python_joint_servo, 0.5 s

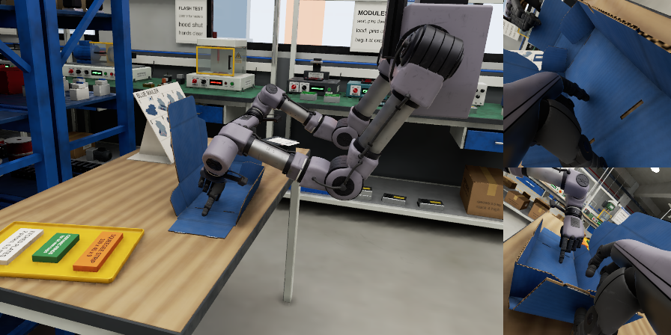R joints 21 15 98 71 -88 -56, 538 -172 106, 12 38 -92, 28 87 40, 29, tips 16 16 109, 24 76 110, 5 44 75, -11 40 66, -27 38 59. L joints 20 -9 89 29 -87 -86, 561 104 16, 33 -2 -94, -8 100 -4, 70, tips 15 12 123, 26 -103 125, 5 -43 75, -11 -40 66, -27 -37 59. Torso joints 444. Base. Camera 216 1202 498, 19 -93 -30, -98 -21 4
right.servo_j([0.362, 0.256, 1.709, 1.231, -1.542, -0.975])
right.gripper.move(0.029)
right.move_thumb(0.016, 0.016, 0.109)
right.move_index(0.024, 0.076, 0.110)
right.move_middle(0.005, 0.044, 0.075)
right.move_ring(-0.011, 0.040, 0.066)
right.move_little(-0.027, 0.038, 0.059)
left.servo_j([0.356, -0.161, 1.560, 0.498, -1.520, -1.494])
left.gripper.move(0.070)
left.move_thumb(0.015, 0.012, 0.123)
left.move_index(0.026, -0.103, 0.125)
left.move_middle(0.005, -0.043, 0.075)
left.move_ring(-0.011, -0.040, 0.066)
left.move_little(-0.027, -0.037, 0.059)
torso.move(0.444)
base.move(0.000, 0.000, 0.000)

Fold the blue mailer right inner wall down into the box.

right.servo_j([0.404, 0.087, 1.784, 1.069, -1.666, -0.899])
right.gripper.move(0.028)
right.move_thumb(0.016, 0.017, 0.108)
right.move_ring(-0.011, 0.040, 0.067)
right.move_little(-0.027, 0.037, 0.059)
left.servo_j([0.345, -0.162, 1.539, 0.482, -1.502, -1.509])
left.gripper.move(0.055)
left.move_thumb(0.018, 0.006, 0.125)
left.move_index(0.025, -0.091, 0.127)
torso.move(0.443)
